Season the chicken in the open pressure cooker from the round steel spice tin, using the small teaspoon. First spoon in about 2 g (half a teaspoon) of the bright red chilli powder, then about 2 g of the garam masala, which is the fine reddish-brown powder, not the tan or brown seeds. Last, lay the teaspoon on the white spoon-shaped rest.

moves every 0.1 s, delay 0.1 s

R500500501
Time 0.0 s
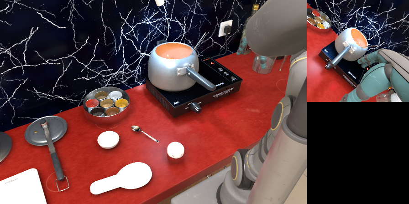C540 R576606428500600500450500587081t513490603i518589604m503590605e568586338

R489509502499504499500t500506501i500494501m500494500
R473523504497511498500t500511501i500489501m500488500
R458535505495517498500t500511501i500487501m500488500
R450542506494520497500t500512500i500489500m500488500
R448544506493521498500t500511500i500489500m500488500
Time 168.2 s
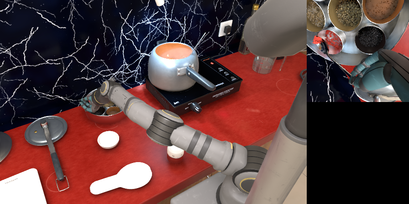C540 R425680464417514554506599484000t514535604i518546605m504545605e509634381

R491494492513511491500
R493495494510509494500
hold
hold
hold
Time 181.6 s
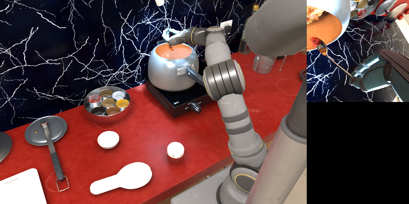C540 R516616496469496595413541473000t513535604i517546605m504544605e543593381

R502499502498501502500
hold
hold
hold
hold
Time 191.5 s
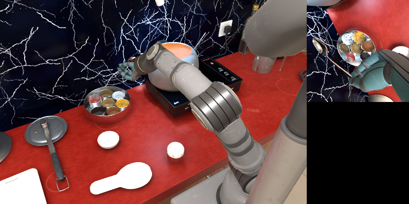C540 R469635457421505561504600497000t512535604i517546605m503545605e533593356

R462550471502497495500
R467555473502498496500
R474559476502500497500
R480563478502502498500e479519496
R484565480501503498500e477523496
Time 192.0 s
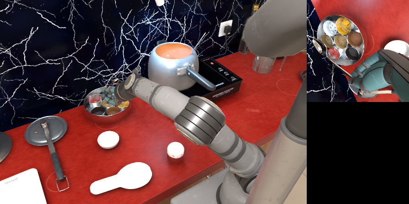C540 R453656445419508558511599501000t512535604i517546605m503545605e524600352

R487563482501503498500e475527494
R492546488e482522495
Re490513497
hold
hold
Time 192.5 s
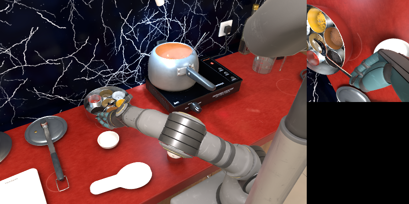C540 R447678439421509561513599502000t512535604i517546605m503545605e516608350

hold
hold
hold
hold
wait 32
R509498499497504501500
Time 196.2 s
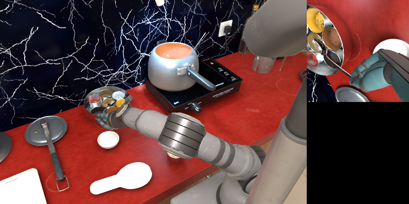C540 R447678438421509561513599502000t512535604i517546605m503545605e516609350

R518496498493507501500
R525494497489509502500
R527494498488510502500
R527495499487510503500
R524497500486510504500
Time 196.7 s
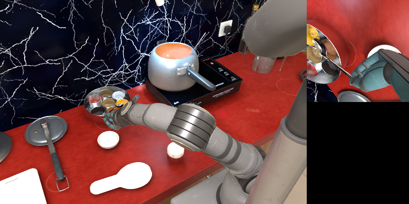C540 R455677438427515567510599489000t512535604i517546605m503545605e521603351

R517501503485509506500
R510506505485507508500
R504510507485506509500
R501511508486505510500
R498508508490504507500
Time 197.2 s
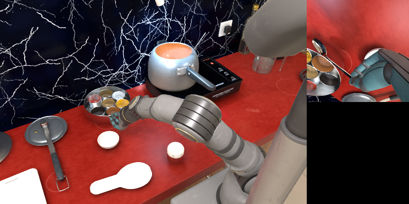C540 R461679439433522571498595469000t512535604i517546605m503545605e524600355

R496504508
R494501507
R493500506
R493500507
R494500506
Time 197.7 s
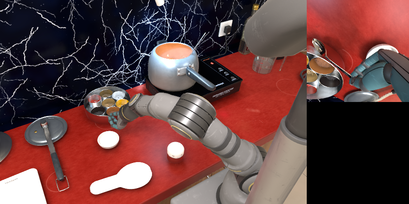C540 R459680442434524571493592462000t512535604i517546605m503545605e522602359

R495499505
hold
hold
hold
hold
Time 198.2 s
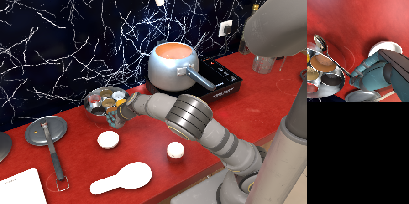C540 R457680443434524571493592462000t512535604i517546605m503545605e520603360

Rt499509496i501492496m500498499
hold
hold
Ri499494498
hold
hold
